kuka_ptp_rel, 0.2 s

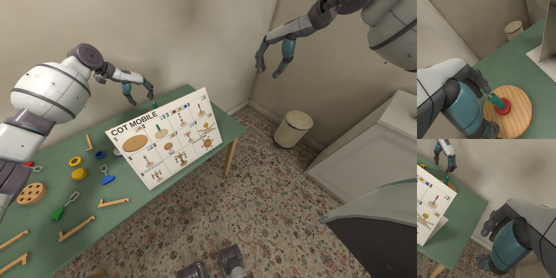R joints 73 84 -28 120 87 -69 12, 617 -409 362, 0 1 -100, 92 39 0, 38, tips 21 29 153, 34 87 154, 9 87 154. L joints 94 29 -55 71 83 -72 -39, 885 97 169, 1 1 -100, -34 94 0, 63, tips 21 -16 153, 34 -100 155, 9 -99 154. Torso joints 408. Base. Head -20 54. Camera 214 -25 629, 55 -20 -81, -34 -94 0

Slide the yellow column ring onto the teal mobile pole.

R: PTP_REL {A1 -0.09, A2 0.10, A3 -0.02, A4 -0.04, A5 0.08, A6 0.15, A7 -0.09}
L: PTP_REL {A1 -1.33, A2 4.66, A3 1.31, A4 3.40, A5 2.11, A6 -0.70, A7 -1.27}
L: GRIP(63.1)
